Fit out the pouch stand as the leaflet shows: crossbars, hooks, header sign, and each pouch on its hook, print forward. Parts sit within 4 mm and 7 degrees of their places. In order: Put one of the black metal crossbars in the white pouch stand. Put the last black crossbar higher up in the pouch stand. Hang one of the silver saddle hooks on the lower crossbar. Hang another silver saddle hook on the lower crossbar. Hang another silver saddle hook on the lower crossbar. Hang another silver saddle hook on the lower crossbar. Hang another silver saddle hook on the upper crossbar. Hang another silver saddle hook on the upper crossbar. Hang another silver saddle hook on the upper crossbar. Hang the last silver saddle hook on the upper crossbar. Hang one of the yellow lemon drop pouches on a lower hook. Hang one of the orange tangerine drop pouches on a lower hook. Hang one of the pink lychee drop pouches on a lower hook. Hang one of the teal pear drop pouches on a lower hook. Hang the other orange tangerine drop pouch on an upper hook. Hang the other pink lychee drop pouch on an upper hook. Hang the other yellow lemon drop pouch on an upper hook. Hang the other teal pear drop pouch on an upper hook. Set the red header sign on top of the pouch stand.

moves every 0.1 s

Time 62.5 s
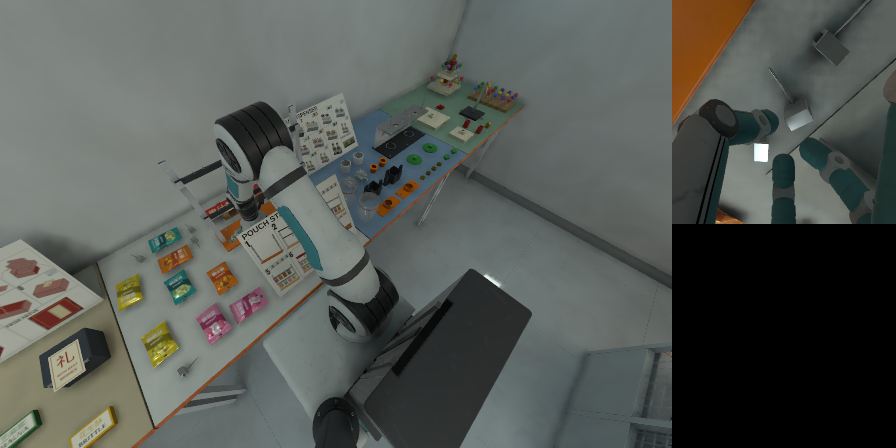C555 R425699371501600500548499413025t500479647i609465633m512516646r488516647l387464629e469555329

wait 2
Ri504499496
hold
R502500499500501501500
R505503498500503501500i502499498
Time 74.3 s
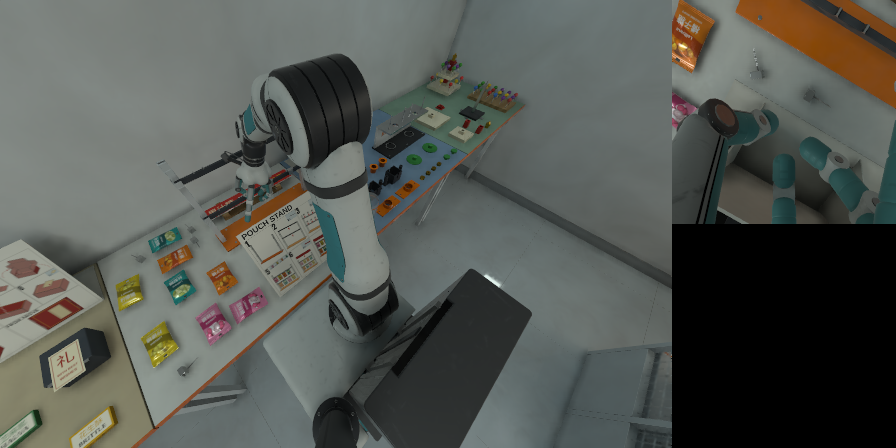C555 R431646381475597496594526523025t500480646i613463629m513516647r488517647l388464630e497534311

R492517490497536507500
R489522489496536506500
R486527489495535504500
R482537488493531499500
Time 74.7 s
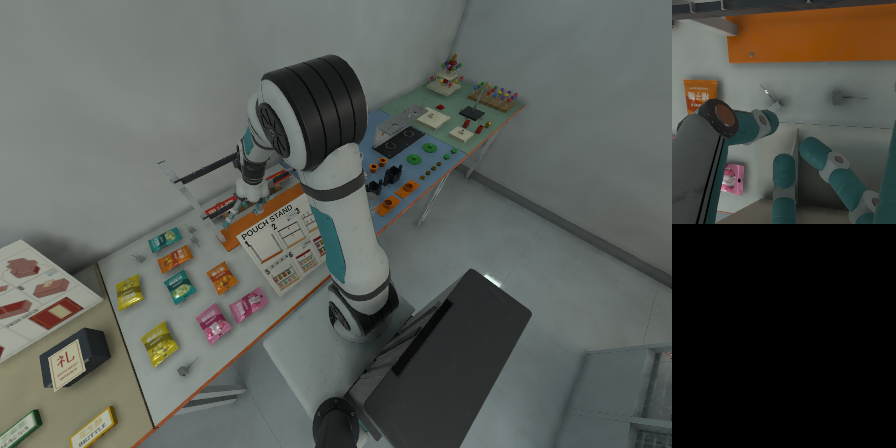C555 R425657377469595505591531472025t500480646i613463629m513516647r488517647l388464630e495534310

R480547485491524495500
R482553480493512491500
R487554476497500488500
R491554472501489487500
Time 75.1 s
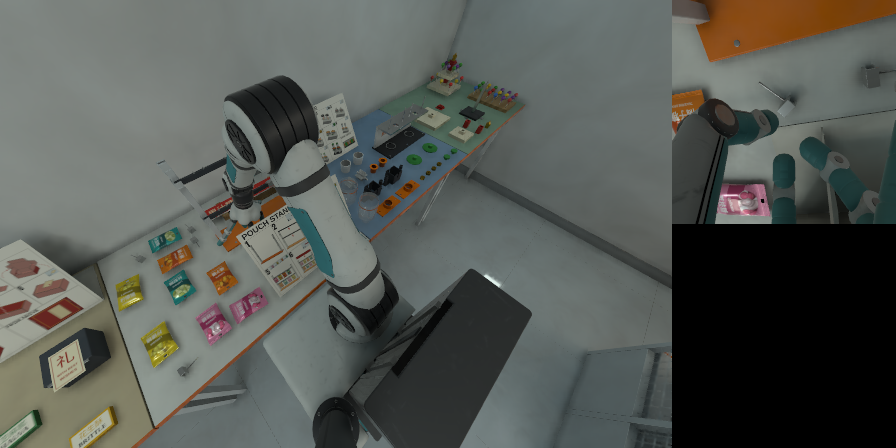C555 R419680367484599501590515459025t500480646i613463629m513516647r488517647l388464630e481542318

R493553471503481488500
R494545476501481489500
R494534485500486491500
R497519494499492494500
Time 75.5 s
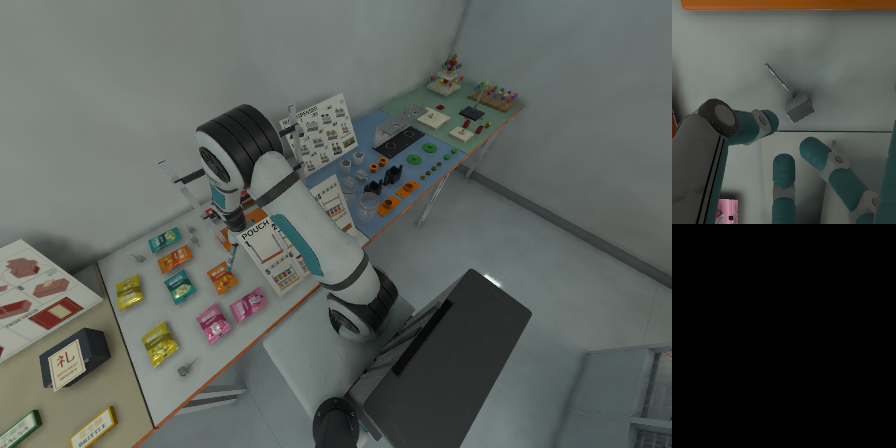C555 R416698359500600500598500482025t500480646i613463629m513516647r488517647l388464630e466553322

R500506498
R501499500
hold
hold
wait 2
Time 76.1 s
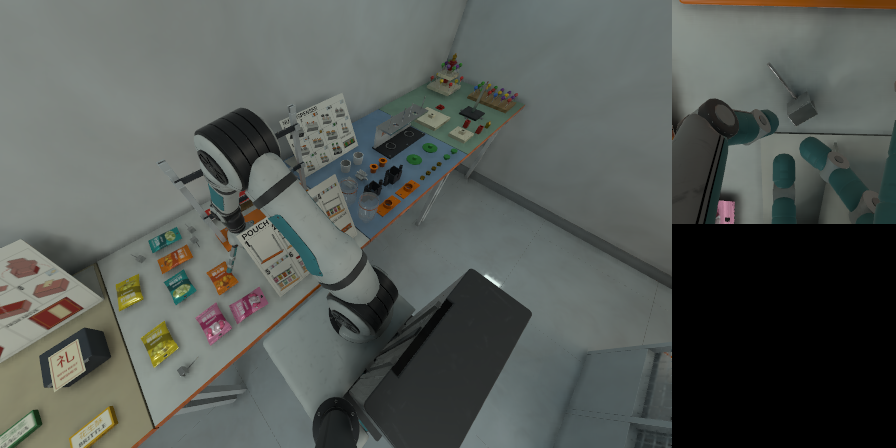C555 R416699359501600500598499483025t500480646i613463629m513516647r488517647l388464630e465554322

R501499501
hold
hold
hold
R504502503500501500500
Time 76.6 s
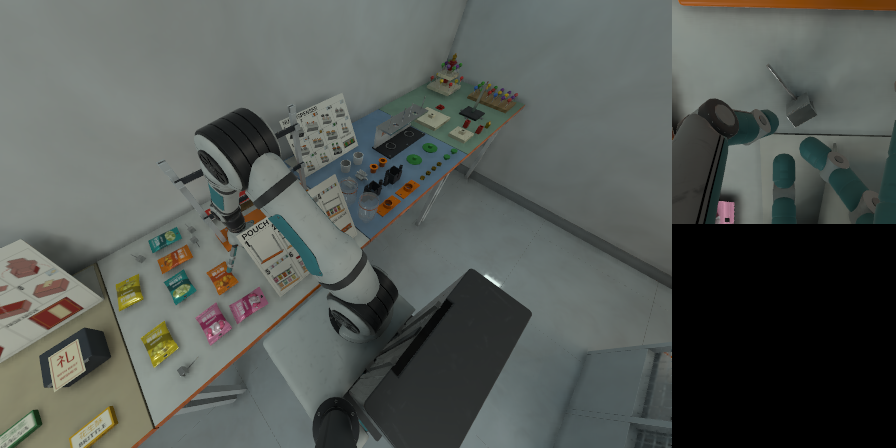C555 R416699359501600500598499483025t500480646i613463629m513516647r488517647l388464630e465555322

R506506506500503501500
R508511508501504501500
R508514508501503500500
R505515504500502500500
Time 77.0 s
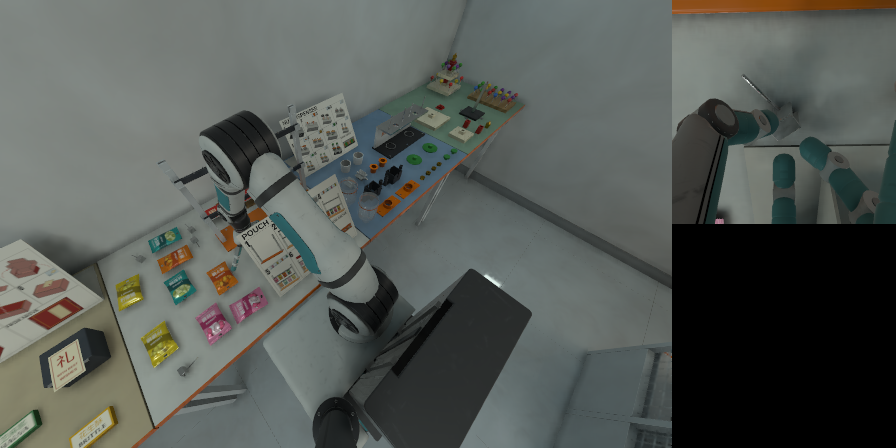C555 R418704362500600500598500478025t500480646i613463629m513516647r488517647l388464630e464557325

R502513501
R501509500
R501506500t500501500m498499500r501499500l499500499
Rt500504500m496496500r503496500
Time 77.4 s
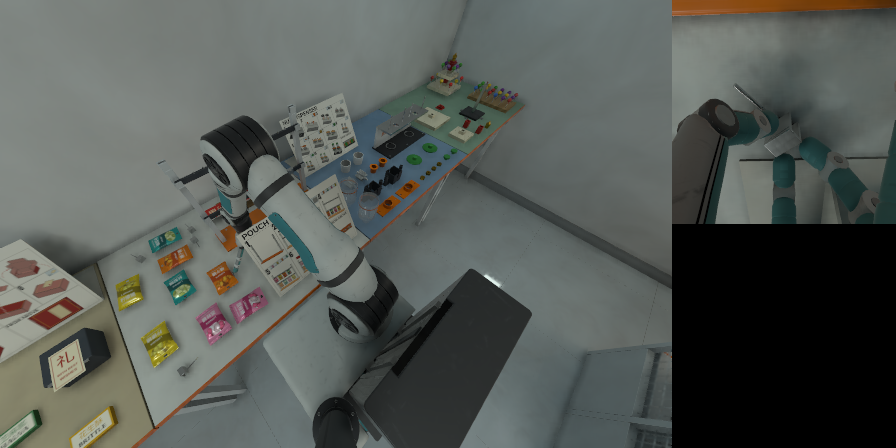C555 R419708362500600500597500477023t500480646i613463629m512516647r488516647l389464631e462560327

Rt500504500
Rt500504500m497495500r503496500l498499498
Rt500504500m497495500r503496500
Rt500499500m498497500r503495500
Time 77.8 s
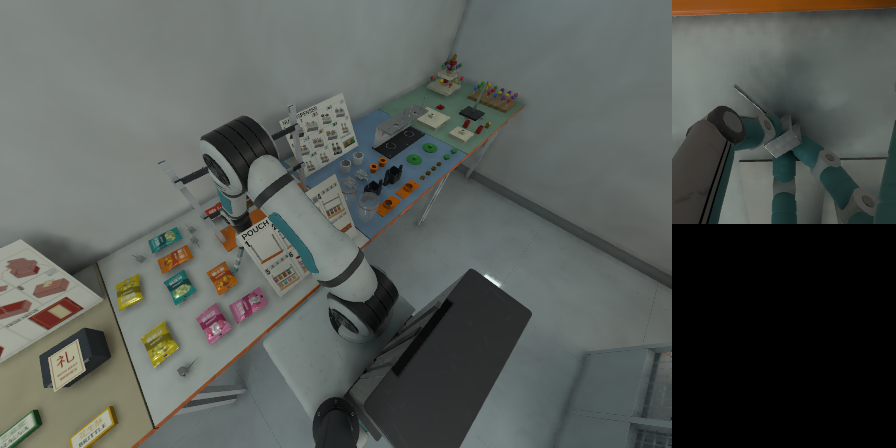C555 R418708362500600500597500477015t500484647i613463629m509512648r491513647l388464630e462560327

Rt500503498m497497497r502497498
Rt500511494i498501502m494492494r505493495l502501502
Rt500517490i495502505m492489492r507490492l505502504
Rt500518490i494502505m493488492r507489492l508502507
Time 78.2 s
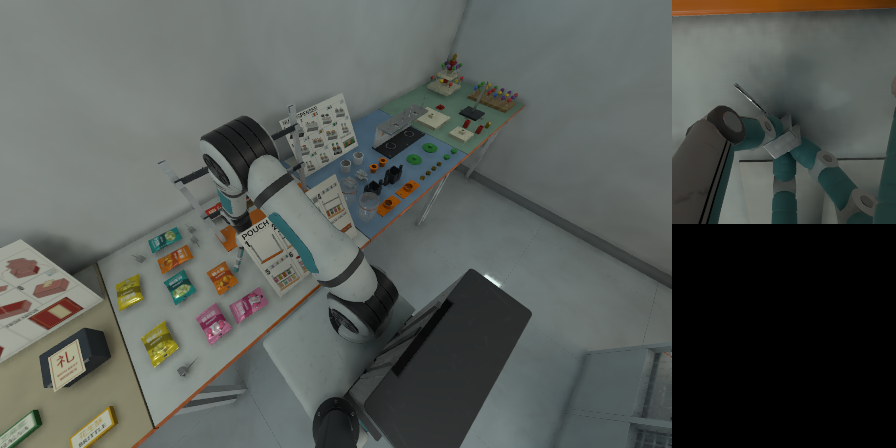C555 R418708362500600500597500477011t500485646i611464631m507511646r493511646l390465632e462560327

R501498500i494502505m493487491r507488492l507502506
R501494500i494502505l505501504
R501487500500499500500i494502505
R502476499500496500500i494502505l503501502
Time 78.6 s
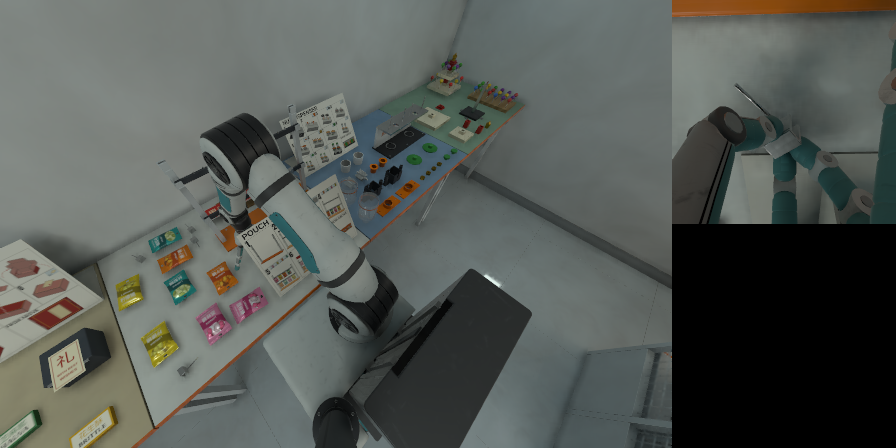C555 R418706362500600500598500478010t500485646i604466637m507510646r493511646l398467638e463559326

R502466496500491499500
R501459492499480497500
R499455489497470494500m494486492r506488492l502501501
R496449489491468491500l503501502
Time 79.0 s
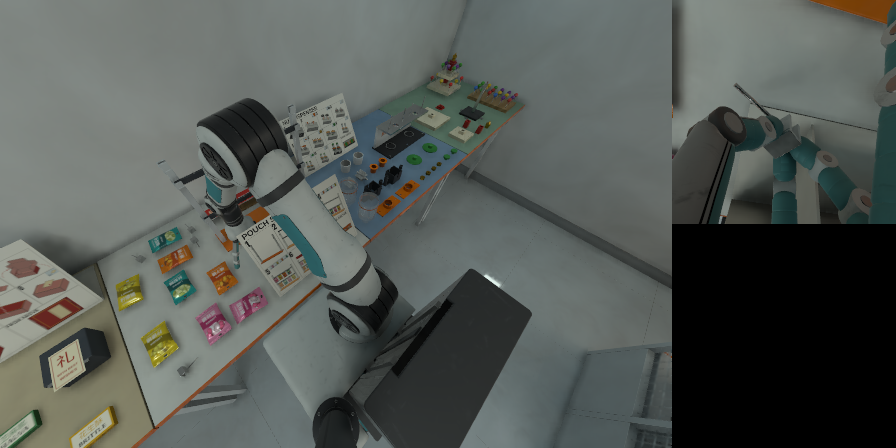C555 R418687359506600498599494512010t500485646i599468640m507510646r493511646l401468641e469550320

R494443489486470489500l504501502
R494441490482471489500
R496443492481471491500l503501502
R501452497484468494500m495486491r505488492l504501502
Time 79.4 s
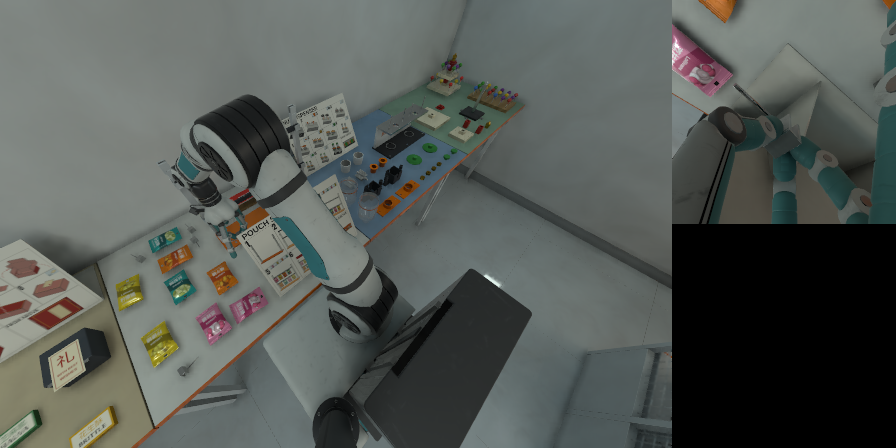C555 R416663354524595481583490555010t500485646i599468640m507510646r493511646l405469643e470547317

R506464502488466498500
R507475507491465500500t500517489l501501501
R507482511493464502500t500517490m495486492l501501501
R506486514494463503500
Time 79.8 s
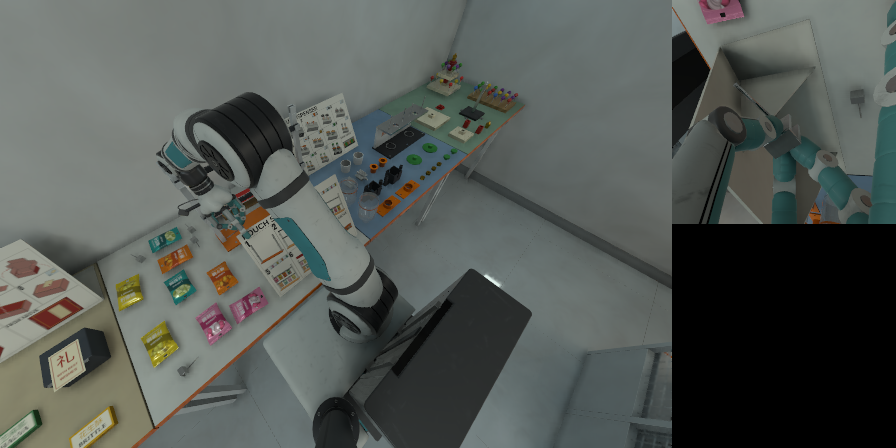C555 R419653358533593485543499590010t500485646i599468640m507510646r493510646l408470644e472546315

R506488516495463503500l499500499
R506491518496464504500
R506493520496464506500l499500499
R506497525497465510500t500517489m496486492r504488493l502500501
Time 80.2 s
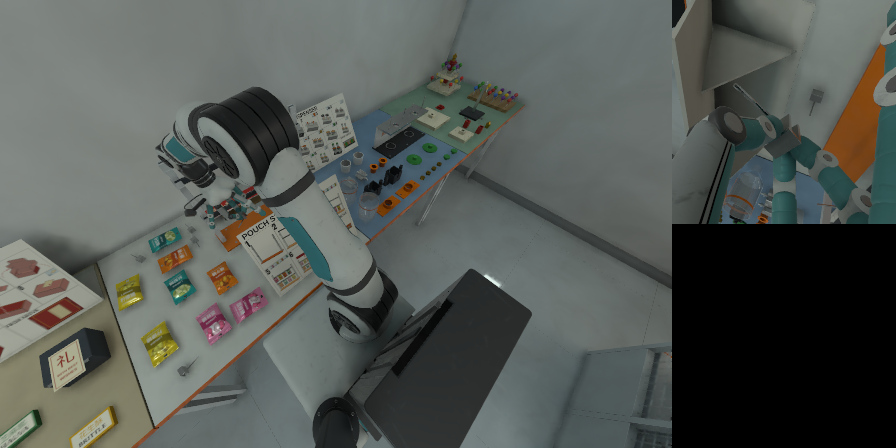C555 R421649367530595497490507599010t500485646i599468640m507510646r493510646l407470644e474544314

R506502529499467514500
R506507533502469518500
R506510536505471522500
R504513541509473523500
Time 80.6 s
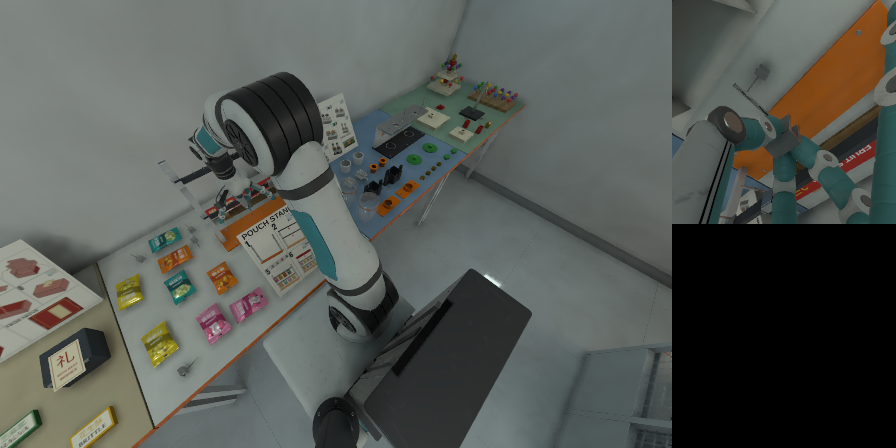C555 R422653382501600509447493585010t500485646i599468640m507510646r493510646l409470645e483540315

R501513543513476521500
R493509539512484514500
R487503531507493508500
R486501521503498503500
